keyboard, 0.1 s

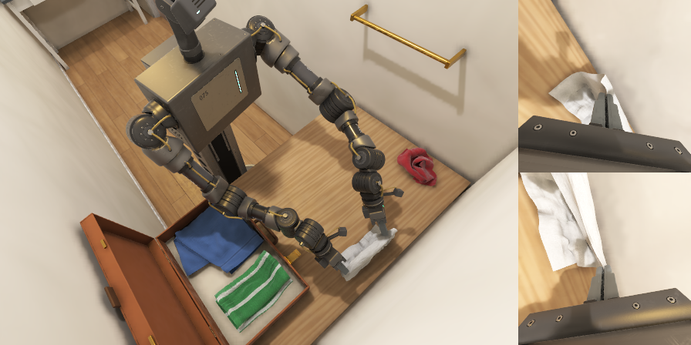R 148 1032 173, 54 73 -42, 42 -66 -62, 2. L 307 1029 300, 32 73 -60, -21 -56 -80, 2. Base. Camera 1927, -12 87 48, 99 14 0

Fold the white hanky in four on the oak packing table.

R> a4 r8 w5 k1 l1 x1 L> a4 r8 w5 k1 x2
